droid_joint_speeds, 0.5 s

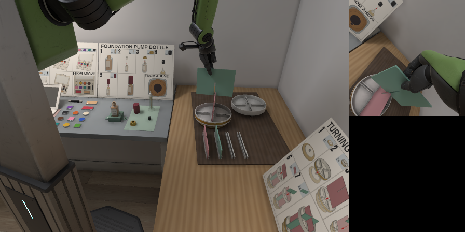R joints -54 137 109 -25 114, 523 -369 257, 7 -29 -95, 96 28 -1, 0, tips 15 39 125, 24 54 125, 5 52 125, -10 43 56. Torso joints 838. Base. Camera -426 -605 670, 77 32 -55, 39 -92 0

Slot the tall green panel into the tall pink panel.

[0.00, 0.00, -0.01, 0.01, 0.00, 1.00, 0.000, 0.000, 0.000, 0.000, 0.000, 0.000, 0.000, 0.000, 0.000, 0.000, 0.000, 0.000, -0.100, 0.000, 0.000, 0.000]
